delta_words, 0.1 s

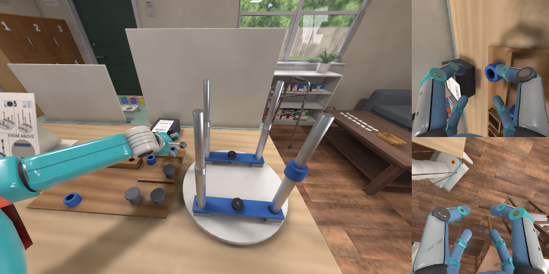R 456 -13 -112, 0 100 0, 85 0 -52, 47, tips 0 -30 123, 29 0 123, 0 30 123, -30 0 123. L -153 365 450, 9 65 76, 65 54 -54, 66, tips 0 40 123, 39 0 123, 0 -39 123, -39 0 123. Base. Head 32 36. Camera 1223, 0 59 81, 100 0 0

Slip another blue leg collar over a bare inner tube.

R right 0 close 1i500500500m500500500r500500500 L right 4 down 16 away 19 tipaway 0 open 1t500500500i500500500m500500500r500500500 B500500500
